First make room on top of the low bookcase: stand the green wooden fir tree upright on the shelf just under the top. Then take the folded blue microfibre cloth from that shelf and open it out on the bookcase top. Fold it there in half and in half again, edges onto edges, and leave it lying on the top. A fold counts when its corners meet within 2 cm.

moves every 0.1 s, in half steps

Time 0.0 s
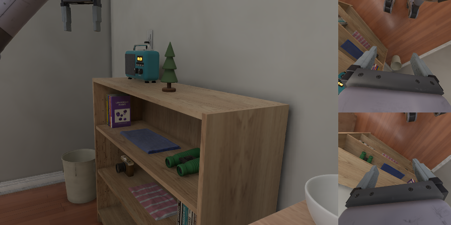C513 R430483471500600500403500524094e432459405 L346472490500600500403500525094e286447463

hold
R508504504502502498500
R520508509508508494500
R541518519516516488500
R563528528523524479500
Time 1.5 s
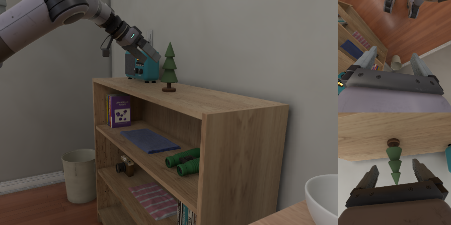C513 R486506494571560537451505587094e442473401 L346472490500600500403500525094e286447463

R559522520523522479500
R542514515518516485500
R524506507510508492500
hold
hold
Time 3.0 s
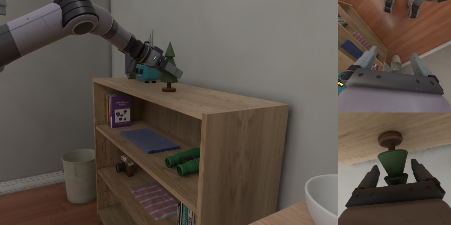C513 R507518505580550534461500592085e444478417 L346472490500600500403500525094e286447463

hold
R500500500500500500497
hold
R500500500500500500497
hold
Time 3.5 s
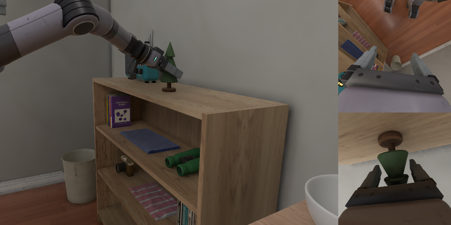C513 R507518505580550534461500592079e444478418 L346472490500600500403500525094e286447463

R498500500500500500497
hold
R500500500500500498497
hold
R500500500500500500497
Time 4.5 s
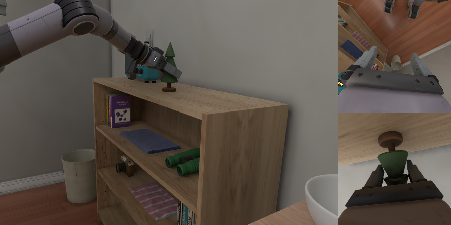C513 R507518505580549534461500592064e444478418 L346472490500600500403500525094e286447463

R500500500500500500497
hold
R500500500500500500497
hold
R500500500500500500497
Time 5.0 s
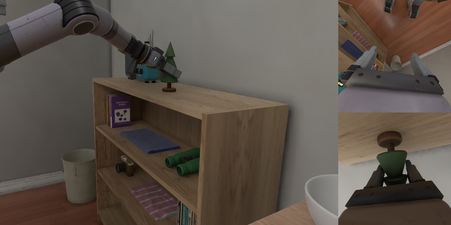C513 R507518505580549534461500592059e444478418 L346472490500600500403500525094e286447463

hold
hold
hold
hold
R500492498
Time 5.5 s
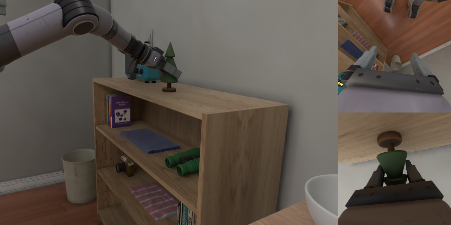C513 R507518505580549534461500592059e444478418 L346472490500600500403500525094e286447463

R498484492
R487478472500504500500
R474478449500510500500
R462482421500516500500e508510428
R451490397500520500500
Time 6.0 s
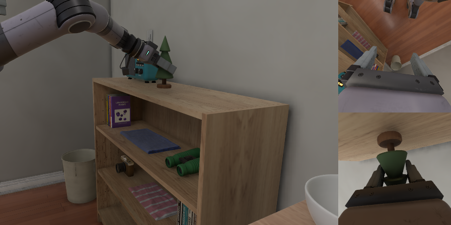C513 R501513492583549528468500595059e445478408 L346472490500600500403500525094e286447463

R447496388500520502500
R445496388502522500500e495520414
R449498387500522500500e484502422
R455500385500522500500e470482425
R467504387498522500500e462474429
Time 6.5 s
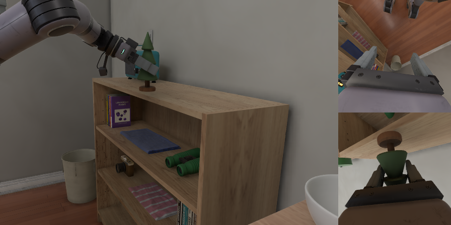C513 R489513462586549513486499599059e443481386 L346472490500600500403500525094e286446463

R479506395498522500500
R488508416498518502500
R492506442500512502500
R497504470500508500500
R500500488500504500500
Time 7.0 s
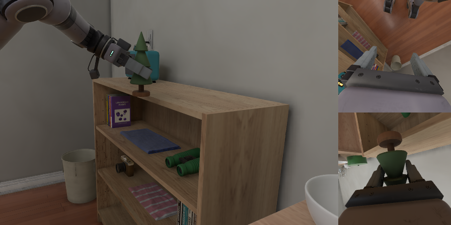C513 R487515447587549503497500600059e435476374 L346472490500600500403500525094e286447463

hold
R500498500
hold
R500506500 L500506500e500506500
R500516500e502518500 L500516500e500516500
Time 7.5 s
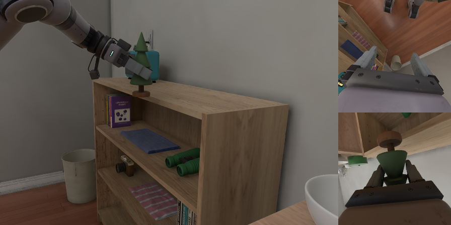C513 R487515446587550503497500600059e435476374 L346473490500600500403500525094e286447463

R500528500e500532500 L500528500e500530500
R500540500e500540500 L500540500e498538500
R500550500e502544502 L500552500e494540500
R500554500e502544502 L500554500e492540500
R500548500e500542502 L500548500e496542500
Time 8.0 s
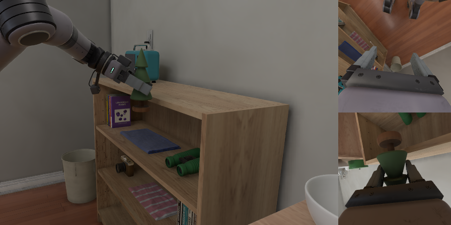C513 R487527446587550503497500600059e435486375 L346485490499600500403500525094e285456463

R500542500e500542500 L500542500e500544500
R500540500e500542500 L498542500e500542500
R500540500e500542500 L500540500e502544500
R500540500e500542500 L500540500e502544500
R500540500e500544500 L500542500e500544500
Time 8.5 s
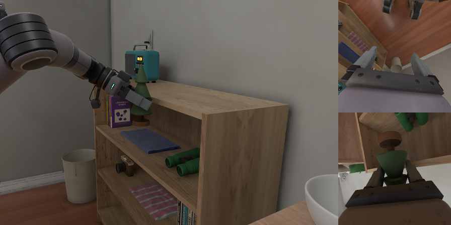C513 R487538446587549503497500600059e435497375 L346495490500600500403500525094e285467463

R500542500e500544500 L500544500e500542500
R498542500e500542500 L500542500e500542500
R498542500e500542500 L500542500e500542500
R500542500e500542500 L498542500e500542500
R500542500e500542500 L500542500e500544500
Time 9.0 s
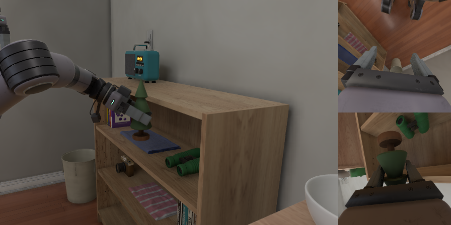C513 R487549447587549503497500600059e435508375 L346507490500600500403500525094e285478463

R500542500e500542500 L500542500e500544500
R500536500e498542498 L500536500e504544500
R500526500e498538498 L500526500e508544500
R500512498e498522498 L500514500e508528500
hold
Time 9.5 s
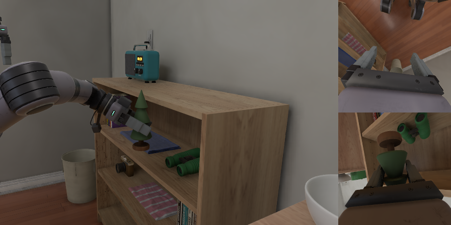C513 R487556446587549502497500600059e435518374 L346513490500600500403500525094e286489463

R500498500
hold
hold
R506512492500496500500
R513526482500492500500
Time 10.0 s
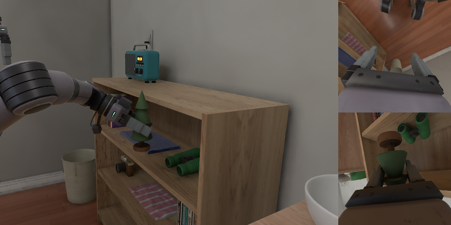C513 R488558445587549504495500600059e434517373 L346513490500600500403500525094e286488463

R525546465500486500500
R533562453500480500500
R538574445500476500500
R540576443500476500500
R545568453498478500500
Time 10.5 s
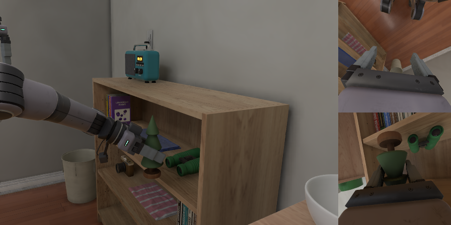C513 R497575433585549520477500597059e426518362 L346514490500600500403500525094e286488463

R551556466498484502500
R560536488500490502500
R568520504
R573510516
R575508520
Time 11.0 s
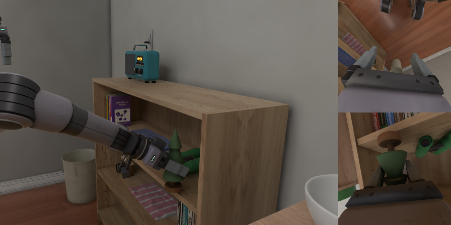C513 R514582432583550525471500596059e431522365 L346514490500600500403500525094e286488463

R575508520e539526535
R573506520e537528535
R569508518
R563508516
R546512513
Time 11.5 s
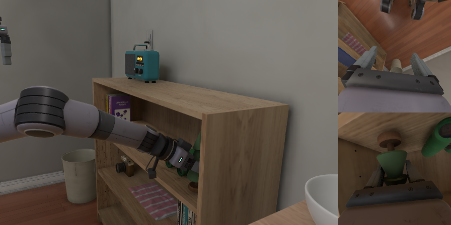C513 R532584437583550525471499596059e440529374 L346514490500600500403500525094e286488463

R528514509
R514512504
R504508502
R500506500
hold
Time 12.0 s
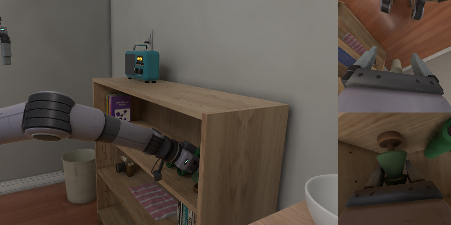C513 R535585437583549525471500596059e442532377 L346514490500600500403500525094e286488463

hold
R500508500500500500519
hold
hold
R500506502500500502500
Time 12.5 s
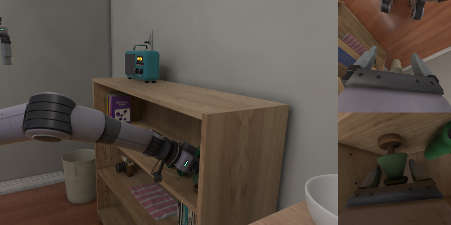C513 R535587437583549525471500596078e443532377 L346514490500600500403500525094e286488463

hold
hold
hold
hold
R488498496
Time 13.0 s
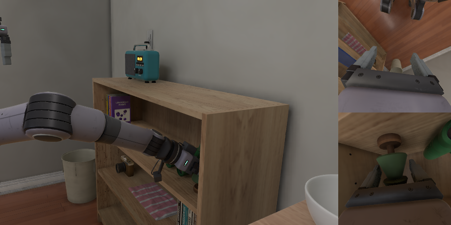C513 R535587438583549525471500596078e443532377 L346514490500600500403500525094e286488463

R474496491
R456494485
R439492480
R427492478
R425492480502502500500
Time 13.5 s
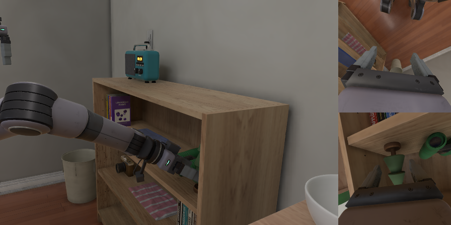C513 R520585433583549525471500596078e436527369 L346514490500600500403500525094e286488463

R432494492512508504500
R438494508524518507500
R449496530540532511500
R459500547554542514500
R466502557561548516500
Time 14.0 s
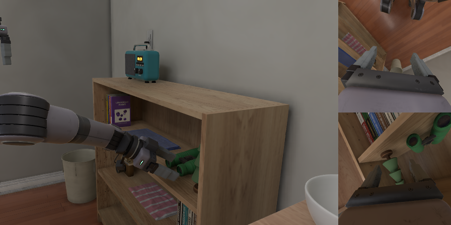C513 R507584439585549520497466594078e435530365 L346514490500600500403500525094e286488463

R466502559563550516500
R464502559565550516500
R466502559567550518500
R466500559567550518500
R466502559565550516500
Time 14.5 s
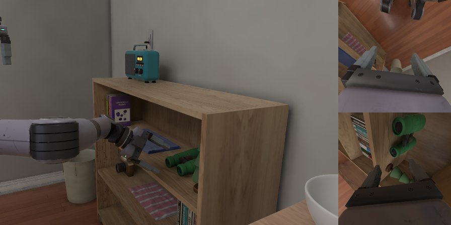C513 R497585454584554512541425552078e445543376 L346514490500600500403500525094e286488463

R466504561565550516500
R466506565565548518495
R466508569567546522500
R468508575569542524487
R468510581569538526500
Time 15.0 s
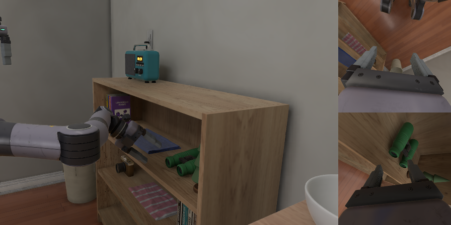C513 R489587472577563512564425483065e451551392 L346514490500600500403500525094e286488463

R471512585569536526489
R471512589571536526500
R471510589571536528493
R473510589571536528500e503512546
R477508587569536526496
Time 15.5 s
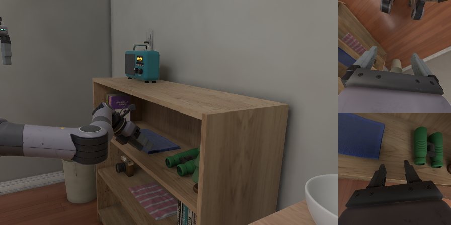C513 R481589495568567530562470427047e452556406 L346514490500600500403500525094e286488463

R489508584557530522500
R504510582543524521500
R530512579525514517500
R550510575508506514500
R560510568498502510500
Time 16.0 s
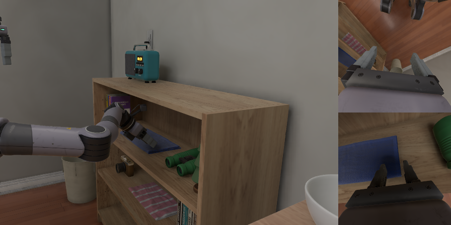C513 R487592515562569537551500414047e450561422 L346514490500600500403500525094e286488463

R558510562494500510500
R545506549
R531504531496498504500
R516502514
R506500504
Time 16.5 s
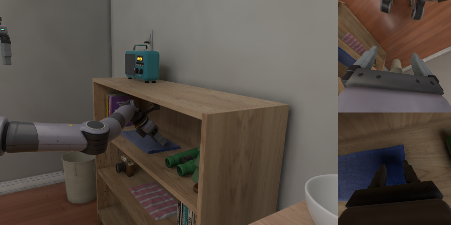C513 R496594525558573535551500414047e446562436 L346514490500600500403500525094e286488463

hold
hold
R506506504500504500500
R508516508500508500500
R508524508500508500500
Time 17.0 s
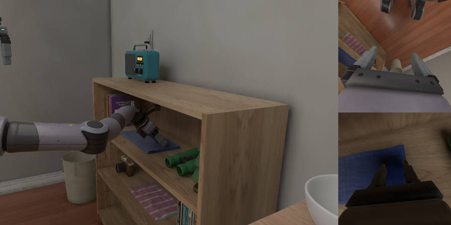C513 R497596526559573533548500412047e445562438 L346514490500600500403500525094e286488463

R506528504500506500500
R504524502
R502518500500502500497
R500514500500500500490 L500500500
R500514500498500500490
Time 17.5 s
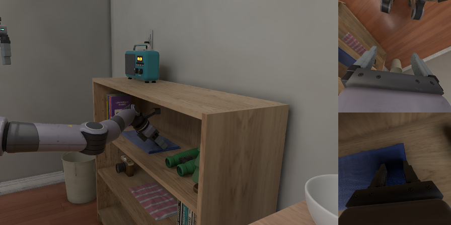C513 R497599526561573532547501411046e444564440 L346513490500600500403500525094e286488463

R500514500498500500490
hold
R502514498498500502509
hold
hold
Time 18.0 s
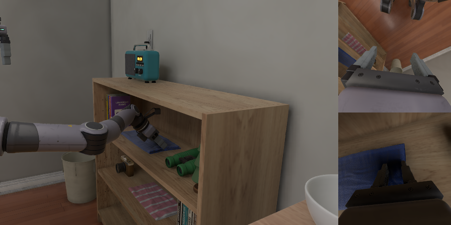C513 R497599526561573532546501411037e444564440 L346513490500600500403500525094e286488463

R500508500498500500494
R500504502498500500490
R498504502498500502490
R498504502498500502490
R498504504500500500490
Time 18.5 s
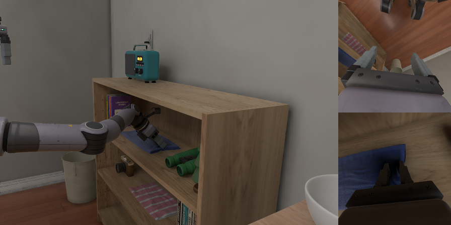C513 R497598527560573532546500411027e444563441 L346513490500600500403500525094e286488463

R498504504500500500490
R498504504500500500490
R498504504498500500490
R498504504498500500490
R498504502500500502491
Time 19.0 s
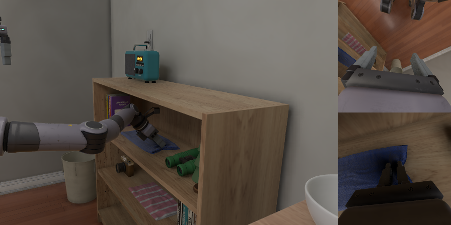C513 R497598528561573531546500411025e443563442 L346513490500600500403500525094e286488463

R498504502500500502491
R500504500500500500490
R500504498498500500495
R500504498498498500495
R500504500500500500492
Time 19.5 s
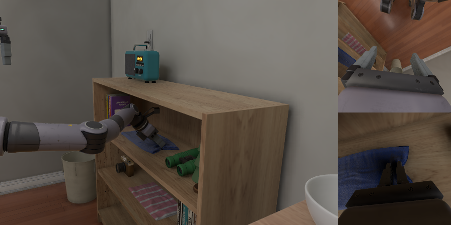C513 R497598528561573532547500412016e443563442 L346514490500600500403500525094e286488463

R500504500500500500492
R500504500500500502492
hold
hold
hold
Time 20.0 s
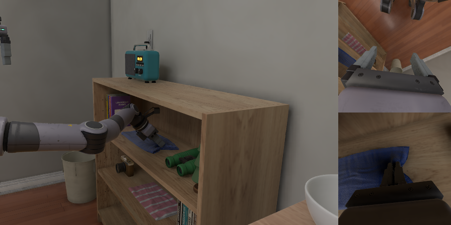C513 R496598528560573532546501411009e443563442 L346513490500600500403500525094e286488463

hold
hold
hold
hold
hold
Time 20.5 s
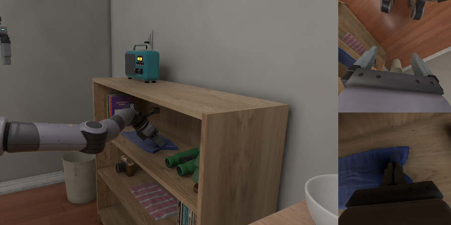C513 R496598528560573532546501411009e443563442 L346513490500600500403500525094e286488463

R496502494
R490498488
R479492477498498500500
R469486469498496500500
R457482457500488500500
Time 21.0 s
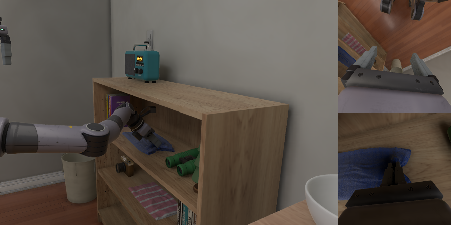C513 R491596523560573533548500412008e446563436 L346514490500600500403500525094e286488463

R444480450500478500500
R432482440500468502500
R426482436500460502500
R426478434500456500500
R430472436498452500500
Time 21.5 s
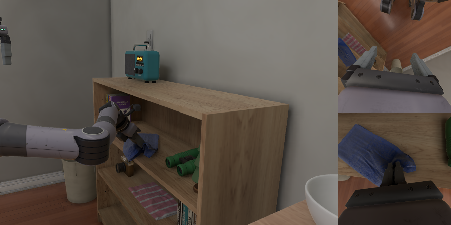C513 R474591507547573550573500432008e452559411 L346514490500600500403500525094e286488463

R440460440498448502500
R448450442500442502500
R454442445500440502500
R458440445500438500500
R460440447500440500500e480480435
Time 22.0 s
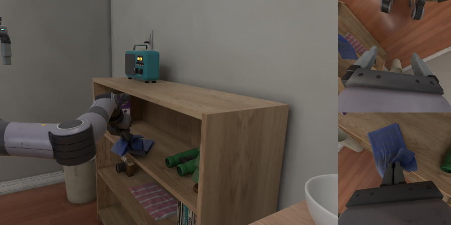C513 R461578492517573566597499476008e449548387 L346514490500600500403500525094e286488463

R465442451500444500500
R471454463500454502500
R481470475500468502500
R490484488500484500500
R498494496
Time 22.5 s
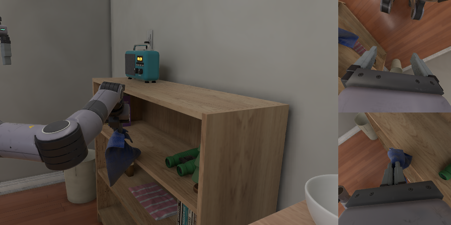C513 R456569485497573568600500505007e446547379 L346514490500600500403500525094e286488463

hold
R500500500
hold
R500494500 L500496500
R500486500e500486500 L500486500e500486500
